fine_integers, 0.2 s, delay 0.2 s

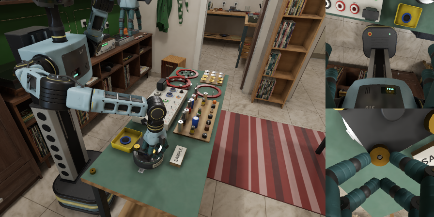R 586 -293 103, 0 0 -100, 66 75 0, 20, tips 18 -17 131, 19 19 131, -19 7 128, -19 -6 128. L 412 0 510, 0 0 -100, 0 -100 0, 112, tips 19 66 131, 19 -66 131, -19 -66 131, -19 66 131. Base. Camera 702 -811 680, -14 82 -56, 98 19 3
58629,-29261,10316,11097,29365,2,1961,1783,-1719,13091,1857,1863,13116,-1857,675,12812,-1857,-649,12826,41214,-42,50992,-31389,2,9,11170,1855,6610,13104,1857,-6608,13104,-1857,-6609,13104,-1857,6614,13101,0,0,0

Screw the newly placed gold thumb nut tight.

59029,-28103,10338,1831,31350,-95,3252,1872,-2476,13089,1857,2437,13122,-1857,1894,13016,-1857,-1970,13030,41176,-20,51006,-31388,3,-11,11170,1855,6610,13104,1857,-6608,13104,-1857,-6609,13104,-1857,6613,13101,-2,2,3
